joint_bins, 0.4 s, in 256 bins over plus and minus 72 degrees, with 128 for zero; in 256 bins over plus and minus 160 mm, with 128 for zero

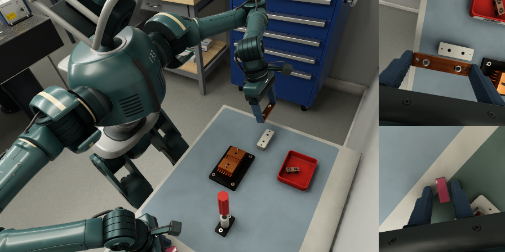R joints 105 77 -117 125 -92 62 -9, 381 -275 21, 16 23 -96, 83 -56 0, 28. L joints 89 60 -80 129 -102 90 69, 410 215 111, 31 0 -95, 1 -100 1, 85. Torso joints 375. Base. Camera 622 -361 704, -48 49 -73, 80 58 -13

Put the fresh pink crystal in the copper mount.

128 128 128 128 128 128 128 24 128 128 128 128 128 128 128 107 128 128 128 128
